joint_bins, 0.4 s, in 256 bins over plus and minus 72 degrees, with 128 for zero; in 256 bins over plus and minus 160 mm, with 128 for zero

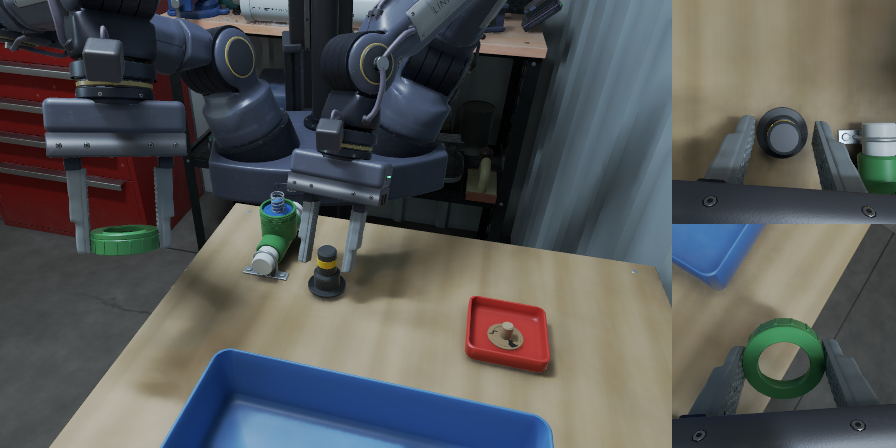R joints 36 52 81 79 -84 83 -160, 613 -236 151, 43 -3 -90, 26 -95 16, 56. L joints -15 43 23 94 -56 42 -138, 528 -43 49, 39 -18 -90, -43 -90 0, 44. Torso joints 440. Camera 1014 -87 433, -82 9 -57, 10 99 2

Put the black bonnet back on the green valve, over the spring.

128 128 128 128 128 128 128 108 128 128 128 128 128 128 128 8 128
